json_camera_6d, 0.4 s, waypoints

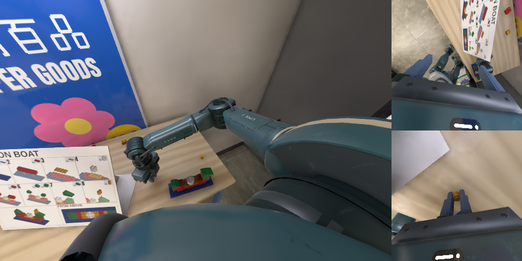R -189 205 571, 0 70 71, 27 -69 67, 15. L -402 8 75, 0 72 70, 29 -67 69, 110. Base. Head -33 45. Camera 580, 0 -71 -70
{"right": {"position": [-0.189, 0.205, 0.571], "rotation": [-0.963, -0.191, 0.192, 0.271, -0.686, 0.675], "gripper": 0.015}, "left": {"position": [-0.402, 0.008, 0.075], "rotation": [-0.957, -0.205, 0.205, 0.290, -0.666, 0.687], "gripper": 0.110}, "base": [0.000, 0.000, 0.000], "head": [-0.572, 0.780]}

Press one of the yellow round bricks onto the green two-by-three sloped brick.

{"right": {"position": [-0.098, 0.167, 0.521], "rotation": [-0.752, -0.467, 0.466, 0.660, -0.534, 0.528], "gripper": 0.000}, "left": {"position": [-0.402, 0.008, 0.074], "rotation": [-0.957, -0.206, 0.204, 0.290, -0.666, 0.687], "gripper": 0.110}, "base": [0.000, 0.000, 0.000], "head": [-0.570, 0.779]}
